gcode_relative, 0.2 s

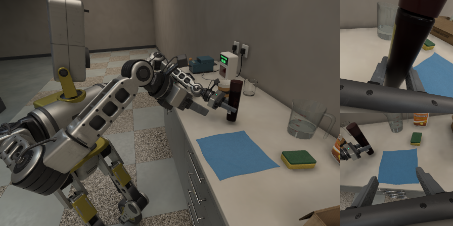R 501 122 276, 40 68 -62, 86 -51 0, 78. L 521 505 86, 96 4 -26, 4 -100 0, 34. Camera 730 -335 550, -50 70 -51, 83 56 -4

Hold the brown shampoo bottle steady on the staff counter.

T1 G91 G1 X8.1 Y8.3 Z-5.4
T2 G91 G1 X8.6 Y-50.1 Z0.3 A-0.1 B-0.3 C-5.5 S23.5
